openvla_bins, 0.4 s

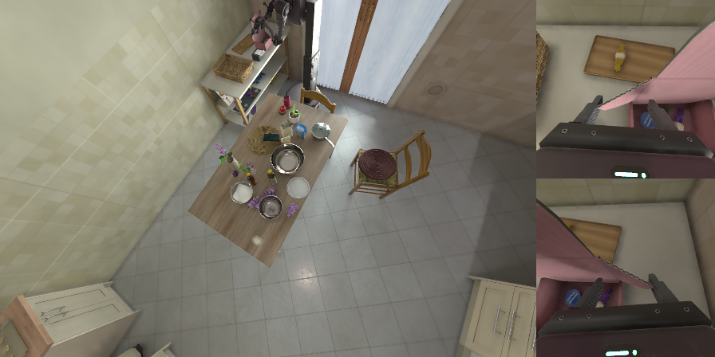R -35 -1958 2213, -40 6 91, 43 -87 25, 81. L -174 -1735 2155, -34 -3 94, 60 -78 19, 81. Base. Camera 1544, -16 -34 -92

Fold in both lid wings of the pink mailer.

139 148 118 132 136 149 185 152 125 125 124 119 106 186 128 128 128
